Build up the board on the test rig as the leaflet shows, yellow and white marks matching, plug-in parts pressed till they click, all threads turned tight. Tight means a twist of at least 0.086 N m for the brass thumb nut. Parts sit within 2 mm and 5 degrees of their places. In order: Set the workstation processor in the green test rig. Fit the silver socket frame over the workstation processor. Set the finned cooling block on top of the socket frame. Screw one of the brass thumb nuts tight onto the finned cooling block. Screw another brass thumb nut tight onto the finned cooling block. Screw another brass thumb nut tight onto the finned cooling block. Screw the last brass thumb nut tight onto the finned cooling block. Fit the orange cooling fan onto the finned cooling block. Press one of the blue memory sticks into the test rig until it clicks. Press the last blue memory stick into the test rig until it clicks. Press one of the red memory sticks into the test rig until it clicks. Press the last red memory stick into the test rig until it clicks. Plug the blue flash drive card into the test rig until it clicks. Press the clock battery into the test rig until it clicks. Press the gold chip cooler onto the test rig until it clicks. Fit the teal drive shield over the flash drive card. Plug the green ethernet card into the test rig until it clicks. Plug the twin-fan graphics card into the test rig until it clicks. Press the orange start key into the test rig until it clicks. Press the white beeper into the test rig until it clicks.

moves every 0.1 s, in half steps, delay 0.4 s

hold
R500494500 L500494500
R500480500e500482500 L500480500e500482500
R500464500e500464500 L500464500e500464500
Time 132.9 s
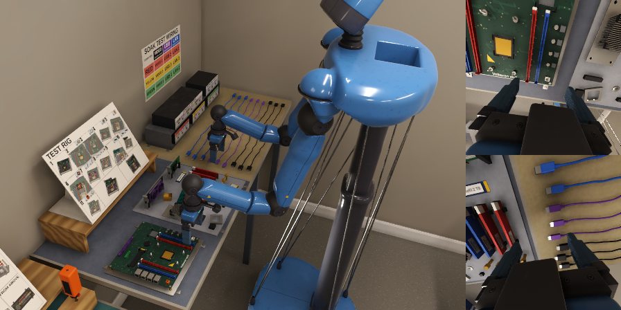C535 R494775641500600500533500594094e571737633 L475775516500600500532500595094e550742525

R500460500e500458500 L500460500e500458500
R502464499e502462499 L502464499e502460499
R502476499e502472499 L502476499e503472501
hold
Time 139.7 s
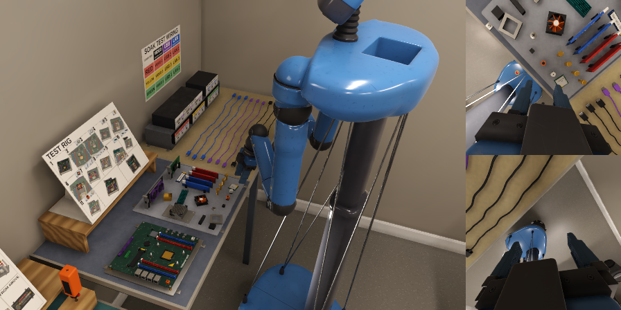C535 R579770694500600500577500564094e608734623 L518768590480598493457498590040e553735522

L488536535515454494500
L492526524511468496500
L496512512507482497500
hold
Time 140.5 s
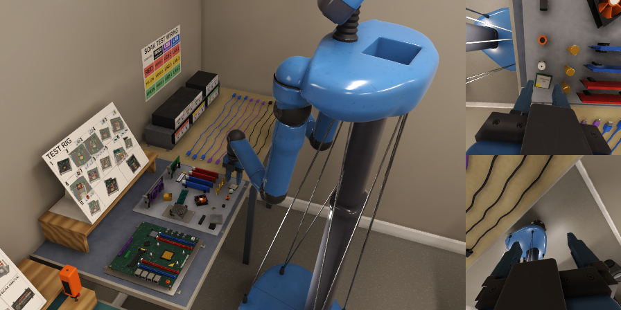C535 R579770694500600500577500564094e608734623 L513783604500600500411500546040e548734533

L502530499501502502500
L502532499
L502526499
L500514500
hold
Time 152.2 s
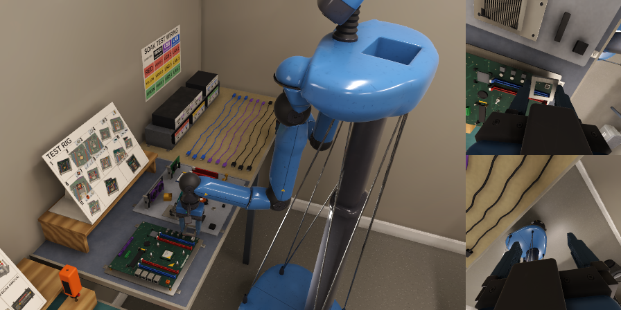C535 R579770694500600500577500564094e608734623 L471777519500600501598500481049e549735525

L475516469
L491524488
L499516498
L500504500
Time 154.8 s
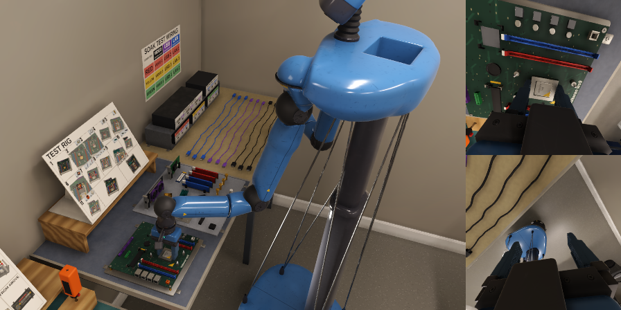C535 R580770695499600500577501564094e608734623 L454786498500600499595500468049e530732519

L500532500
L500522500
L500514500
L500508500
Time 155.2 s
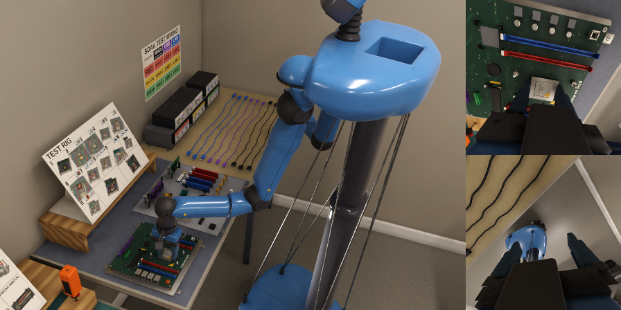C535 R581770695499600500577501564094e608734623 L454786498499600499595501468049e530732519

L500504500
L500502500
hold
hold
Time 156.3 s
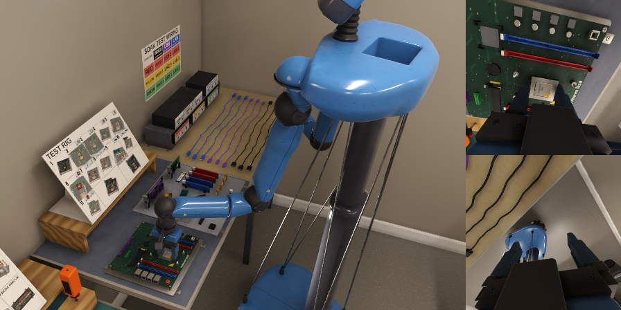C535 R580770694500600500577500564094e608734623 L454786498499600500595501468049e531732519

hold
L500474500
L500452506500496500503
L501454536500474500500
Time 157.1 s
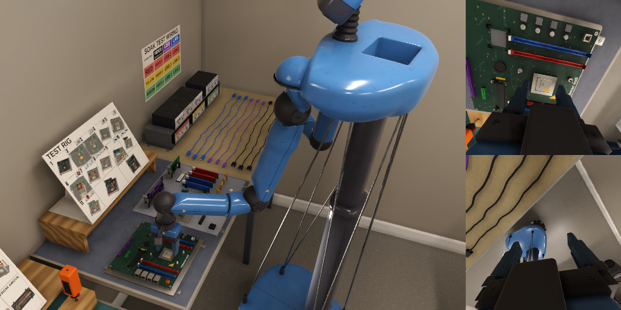C535 R579770694500600500577500564094e608734623 L454780500500600500596500472055e530732519

L506494605500418500500
L506498605502418499500
L506498603502418499500
L506500594502424499500
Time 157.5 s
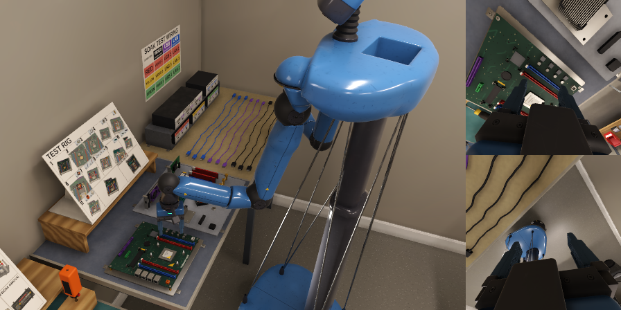C535 R579770694500600500577500564094e608734623 L455775523500600500594500533064e533733525

L507502583502434499503
L504502565502450499500
L502500544502464499500
L500500523500480500500
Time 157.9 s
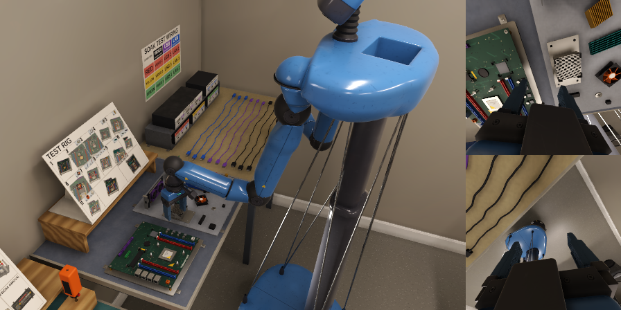C535 R579770694500600500577500564094e608734623 L456775543500600499563501577064e533733528

hold
hold
hold
hold
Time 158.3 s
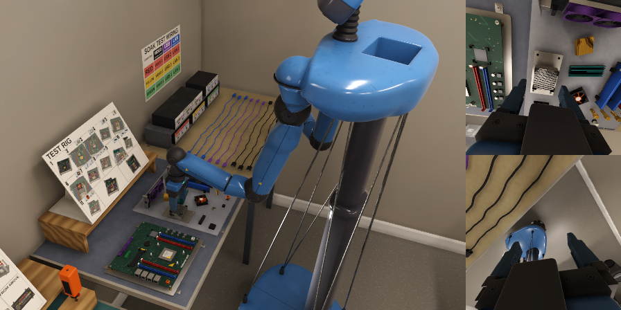C535 R579770694500600500577500564094e608734623 L457775556500600499532500595067e532732532

L500518500
L500534500
L502536499
L500532500
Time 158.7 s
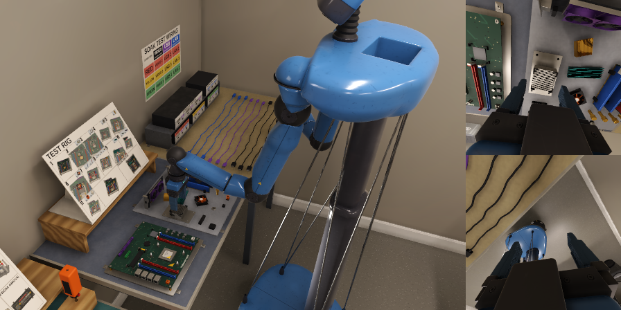C535 R579770694500600500577500564094e608734623 L457775556500600500532500595067e531732532

L500530500
L500526500
L502514499
hold
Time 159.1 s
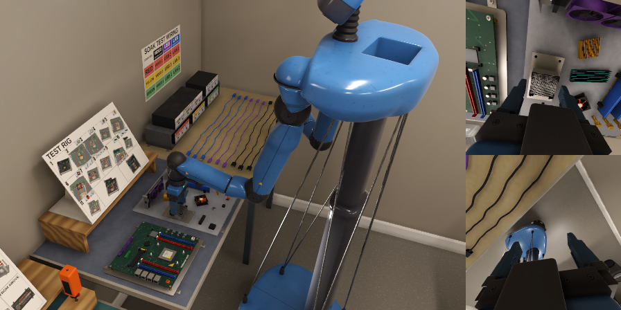C535 R579770694500600500577500564094e608734623 L457783556500600500532500595067e532732531

L500500500
hold
L500500500502500499460
L500498500502500499460
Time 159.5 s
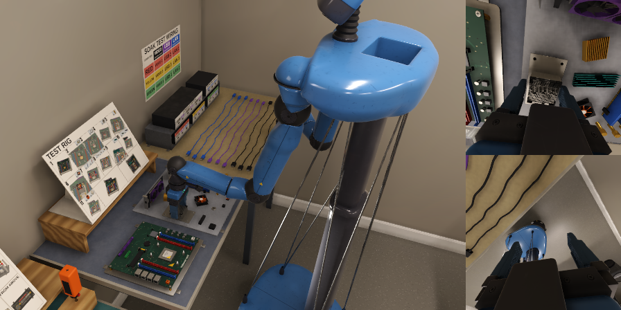C535 R579770694500600500577500564094e608734623 L457786556500600500532500595067e533732531

L499498498500500500460
hold
L500500500500500500460
L500500500500500500490
L500500500500500500490
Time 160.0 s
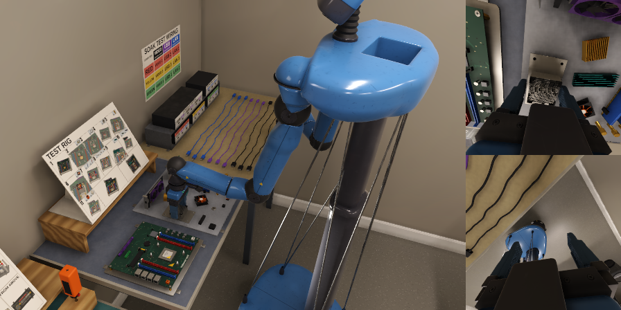C535 R579770694500600500577500564094e608734623 L457786556501600500532500595060e533732531

L500500500500500500490
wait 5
L500480496
L499460487
L498454456
L495458420
L493466400
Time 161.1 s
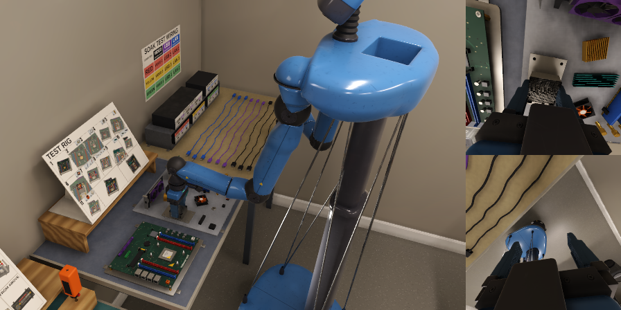C535 R579770694500600500577500564094e608734623 L457786556500600500532500595054e533732531

L494472391
L495478386498500501500
L492484385
L492490390
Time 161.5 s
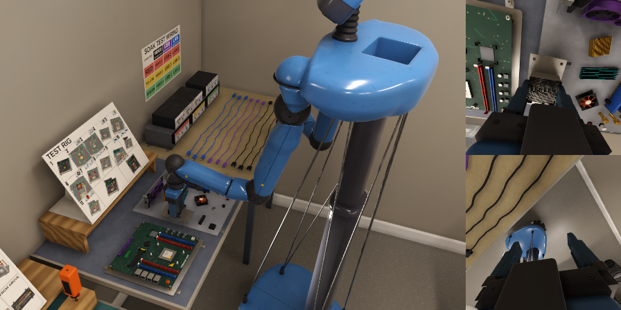C535 R579770694500600500577500564094e608734623 L456776544500600501532499595054e533733528

L494494397
L496496412
L495500427
L496508450
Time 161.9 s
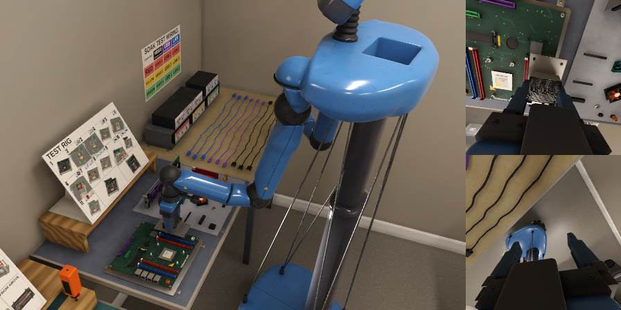C535 R579770694500600500577500564094e608734623 L455772518500600501532499595054e532732523

L498514473
L500510489
hold
L500498500
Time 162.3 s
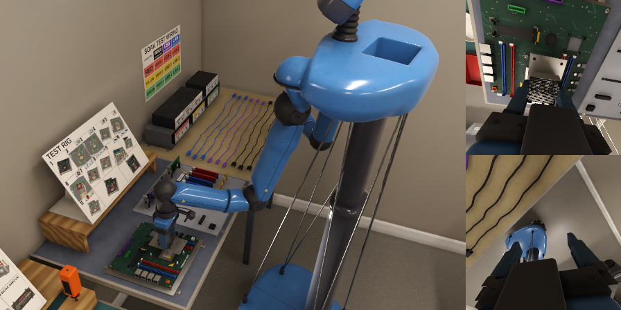C535 R579770694500600500577500564094e608734623 L454772502500600501532499595054e529732520

hold
hold
hold
hold
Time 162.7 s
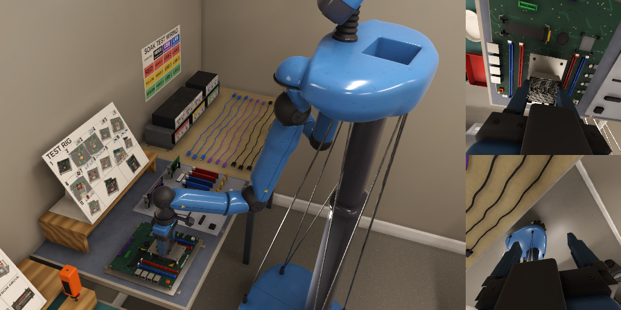C535 R579770694500600500577500564094e608734623 L454774498500600500532500595054e529732519

L501508502
L503516501
L502518499
L500514500
L500512500
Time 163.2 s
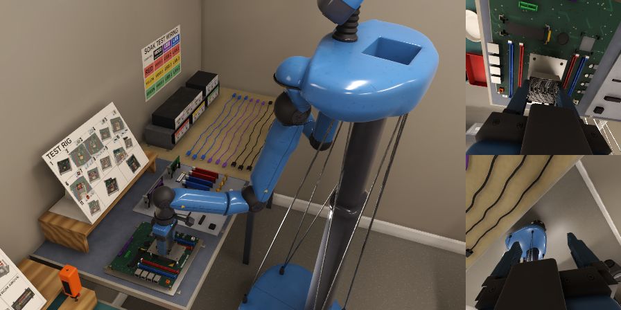C535 R579770694500600500577500564094e608734623 L453775498500600500532500595054e529732519

L502512499
L500506500
hold
hold
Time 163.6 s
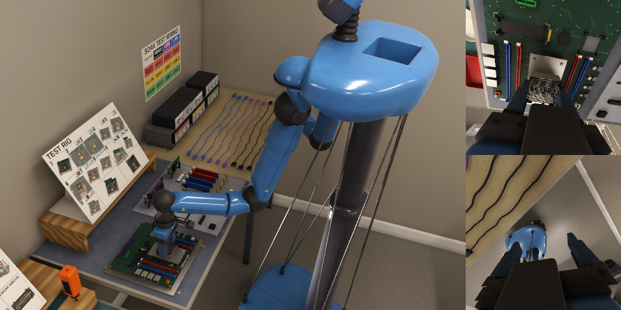C535 R579770694500600500577500564094e608734623 L454779498500600500532500595054e530732519

L500502500500500500510
L500502500500500500505
hold
hold
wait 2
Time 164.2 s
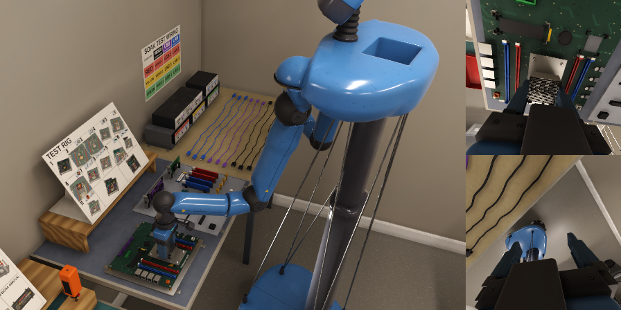C535 R579770694500600500577500564094e608734623 L454780498500600500533500595054e530732519

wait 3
L500476500
L502454506500498500496
L515456533500490500500
L532470565500480500489
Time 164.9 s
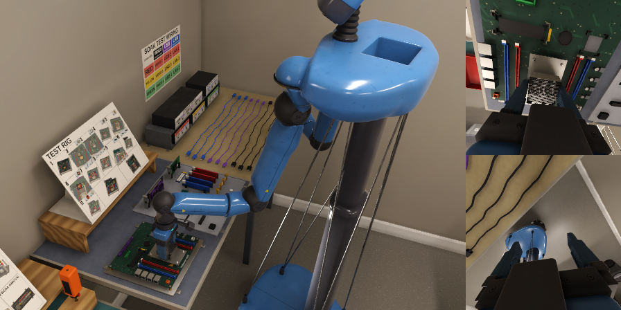C535 R579770694500600500577500564094e608734623 L454780498500600500533500595059e530732519

L544486590500470500500
L549498603500466500494
L551502609502466499500
L551504609502464499494
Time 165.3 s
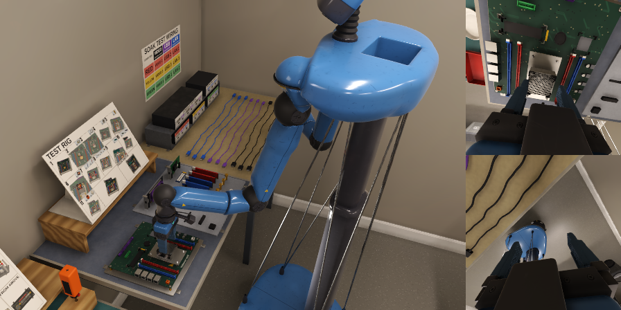C535 R579770694500600500577500564094e608734623 L456772503500600500527500596049e533733521

L549506610502464499500
L549508610502464499493
L550508607502464499500
L551506609502464499500
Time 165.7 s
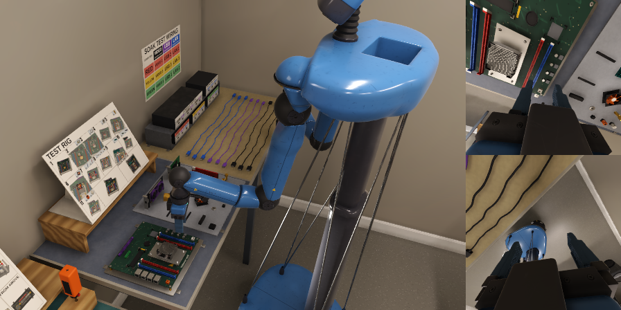C535 R580770694500600500577500564094e608734623 L465771523500600500505500600042e542734525

L549506610502466499500
L548508608502466499500
L547510604502466499500
L545510600502468499497
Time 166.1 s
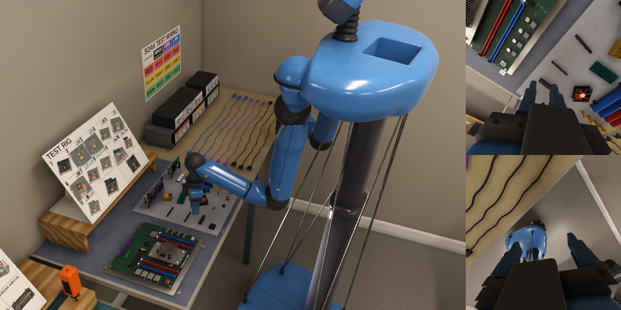C535 R579770694500600500577500564094e608734623 L478773550500600499474501597029e551735525

L541510589502472499500
L533508575502476499500
L524506557502480499500
L517504543502486499500
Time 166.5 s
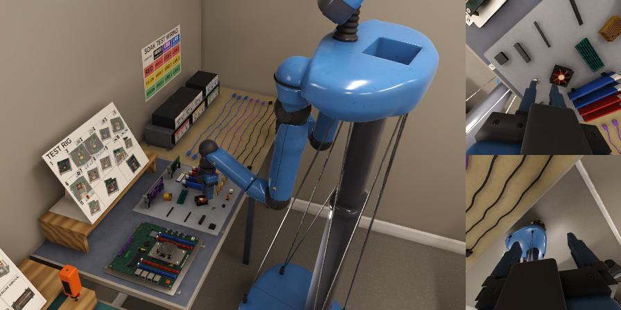C535 R579770694500600500577500564094e608734623 L487774571500600499453501588029e550735526

L511502522
hold
hold
hold
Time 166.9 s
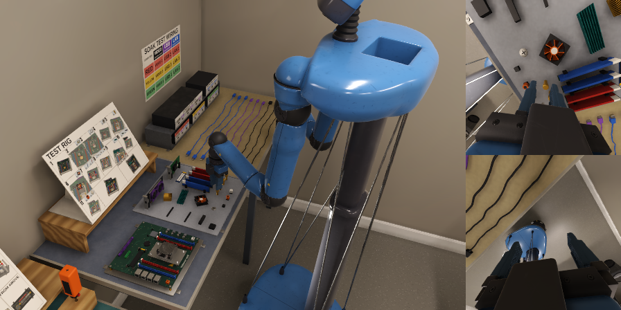C535 R579770694500600500577500564094e608734623 L495776589500600499436500577029e547734531

hold
hold
L498514501
L498530501500498500500
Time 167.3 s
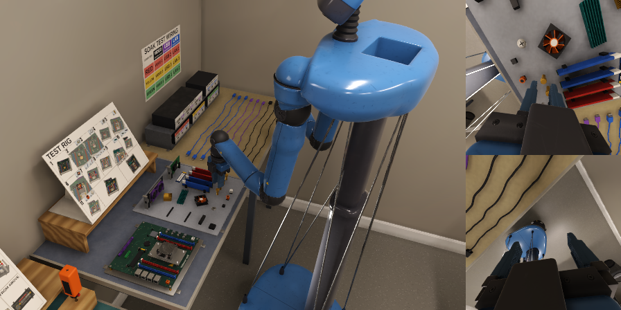C535 R579770694500600500577500564094e608734623 L496776590500600500435500576026e547734531

L500532500
L500526500
L500524500
L500522500
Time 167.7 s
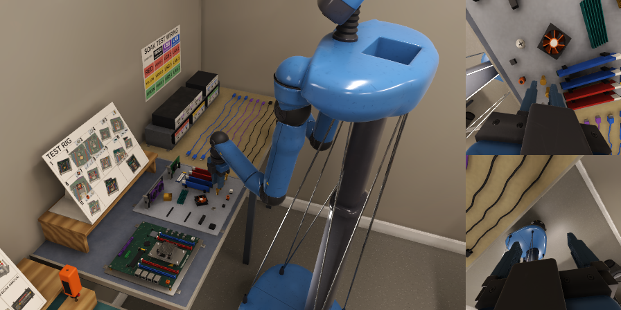C535 R579770694500600500577500564094e608734623 L496780590500600500434500575026e547734531

L502512499
hold
hold
hold
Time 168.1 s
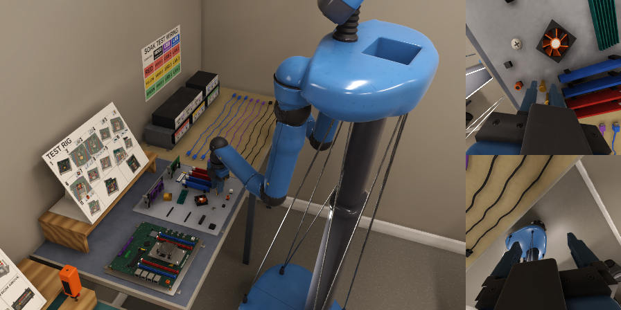C535 R579770694500600500577500564094e608734623 L496785591500600500434500575026e547734530

L499500498
L499500498500500500474
L499500498
hold
hold
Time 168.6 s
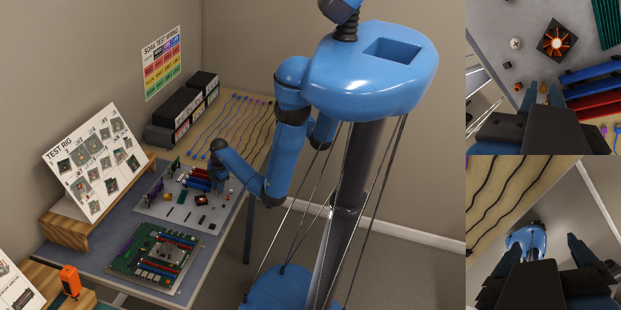C535 R579770694500600500577500564094e608734623 L496786590500600500434500575026e548734530

hold
hold
hold
hold
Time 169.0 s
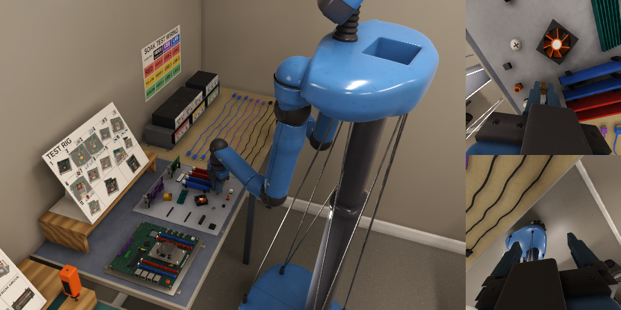C535 R579770694500600500577500564094e608734623 L496786590500600500434500575013e548734530

L499478498
L496458489500496500500
L486462458500470500500
L477476425500442500500
L472484406500430500500
L469488398498426501500
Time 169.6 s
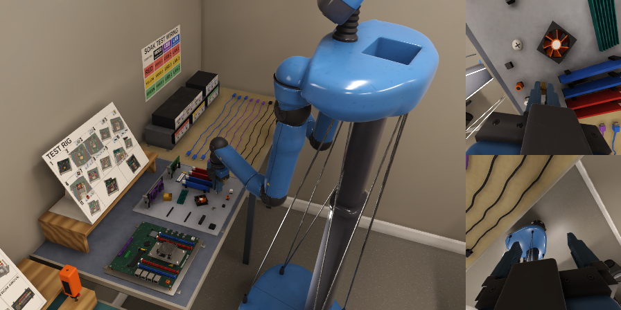C535 R579770694500600500577500564094e608734623 L496783590500600500434500575013e548734530

L468490396498424501500
L469490398498424501500
L468490401497424499500
L467490399497424499500
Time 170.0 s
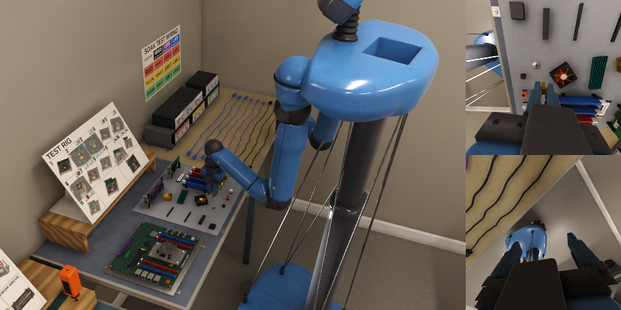C535 R579770694500600500577500564094e608734623 L490777570500600501406500533013e553735524

L468492396498424501500
L468492396498424501500
L468492396498424501500
L467494397498424501500
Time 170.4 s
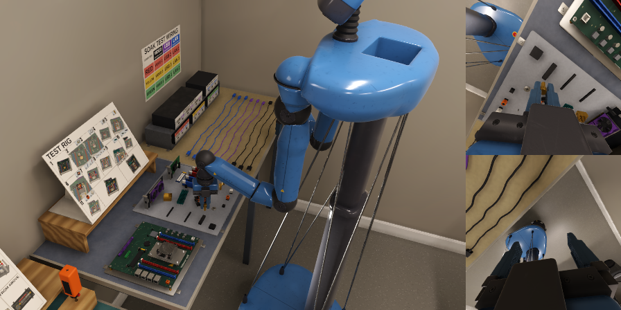C535 R579770694500600500577500564094e608734623 L483775550501600501402501482013e556735523

L467496399498424501500
L469496403497428499500
L472496412497436499500
L476498426498446501500
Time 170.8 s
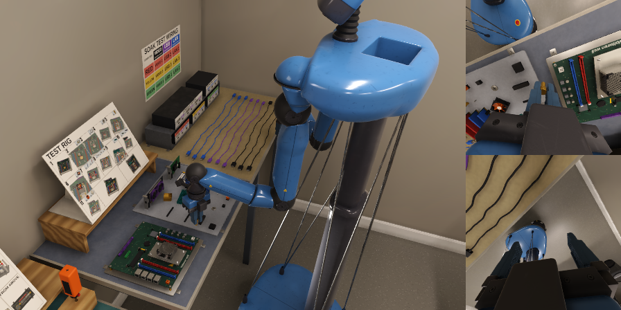C535 R579770694500600500577500564094e608734623 L477773528500600501428501431013e555735525

L480498443498458501500
L487498460498470501500
L494498479498484501500
hold
